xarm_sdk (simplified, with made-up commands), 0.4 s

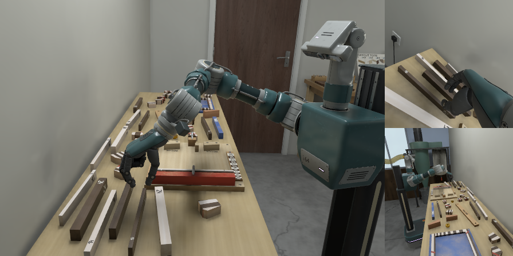R 625 15 923, 4 1 -100, 100 -7 4, 24, tips 15 28 124, 24 67 125, 6 67 125, -10 40 66, -21 39 59. Base. Camera 706 759 1316, -26 -91 -32, -96 27 3
arm.set_servo_cartesian([625.5, 15.2, 923.1, 177.8, -0.8, 85.9])
arm.set_gripper_position(213)
arm.move_thumb(15.1, 27.6, 124.4)
arm.move_index(23.5, 66.7, 125.2)
arm.move_middle(6.5, 66.6, 125.3)
arm.move_ring(-9.7, 39.8, 66.2)
arm.move_little(-21.4, 39.5, 59.3)
base.move(0.0, 0.0, 0.0)

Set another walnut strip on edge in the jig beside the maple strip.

arm.set_servo_cartesian([632.0, 27.5, 881.6, 180.4, 0.2, 75.8])
arm.move_thumb(15.0, 28.3, 124.0)
arm.move_index(23.5, 66.1, 125.0)
arm.move_middle(6.5, 66.5, 124.9)
arm.move_ring(-9.8, 39.7, 66.2)
arm.move_little(-21.3, 39.3, 59.5)
base.move(-0.1, -0.2, 0.0)
